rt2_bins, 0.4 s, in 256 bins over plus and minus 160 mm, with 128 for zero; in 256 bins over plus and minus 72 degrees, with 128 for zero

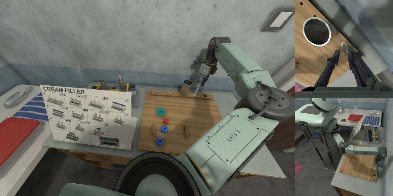R 820 -227 908, 0 0 -100, 76 -65 0, 24. Base. Head 11 47. Camera 234 15 1341, 67 13 -73, 19 -98 0

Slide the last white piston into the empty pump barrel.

0 128 128 111 128 128 128 203 128 128 128 128 128
